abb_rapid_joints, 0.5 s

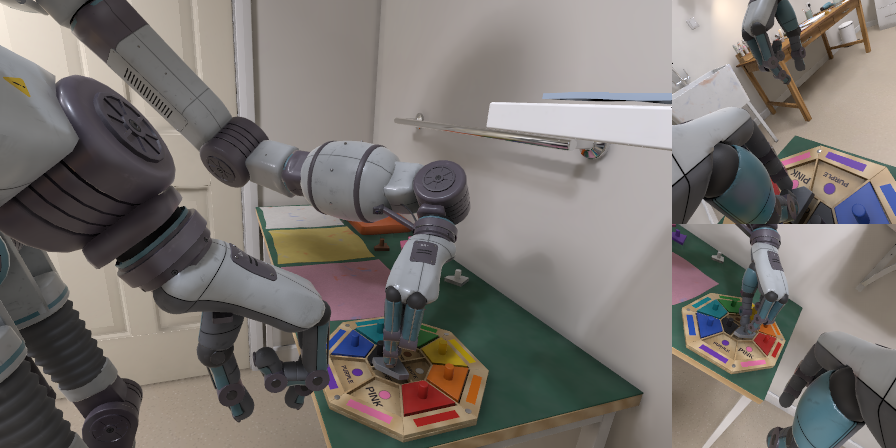R joints -31 82 -11 140 3 -52 81, 331 -342 861, -1 1 -100, 100 -1 -1, 14, tips 22 33 153, 23 82 155, 9 54 93. L joints 49 2 -57 68 79 -82 -74, 520 -226 793, -17 -9 -98, 52 84 -16, 0, tips 22 -42 153, 25 -69 155, 9 -56 79. Torso joints 559. Base. Camera 301 -633 1128, 28 91 -31, 96 -29 3
T_ROB_R: MoveAbsJ [-30.6,81.9,-11.1,139.9,3.3,-51.8,80.9], vmax, fine, tool0;
T_ROB_R: g_MoveTo 14.5;
T_ROB_R: Set_thumb [21.7,33.5,153.2];
T_ROB_R: Set_index [23.2,82.3,155.1];
T_ROB_R: Set_middle [8.8,54.4,92.8];
T_ROB_L: MoveAbsJ [48.9,2.4,-57.0,68.2,79.5,-82.1,-74.0], vmax, fine, tool0;
T_ROB_L: g_MoveTo 0.2;
T_ROB_L: Set_thumb [21.9,-42.0,153.0];
T_ROB_L: Set_index [24.9,-69.4,155.3];
T_ROB_L: Set_middle [8.5,-55.8,78.8];
Set_torso [558.6];
Set_base [0.0,0.0,0.0];

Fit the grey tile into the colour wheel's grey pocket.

T_ROB_R: g_MoveTo 14.4;
T_ROB_R: Set_thumb [21.6,33.1,153.2];
T_ROB_R: Set_index [23.2,82.2,155.1];
T_ROB_R: Set_middle [8.8,54.4,92.9];
T_ROB_L: MoveAbsJ [48.9,2.2,-57.0,67.0,79.6,-82.1,-74.8], vmax, fine, tool0;
T_ROB_L: g_MoveTo 0.0;
T_ROB_L: Set_thumb [23.9,-53.8,149.8];
T_ROB_L: Set_index [26.5,-58.1,151.5];
T_ROB_L: Set_middle [8.5,-55.9,78.8];
Set_base [0.1,0.0,0.0];
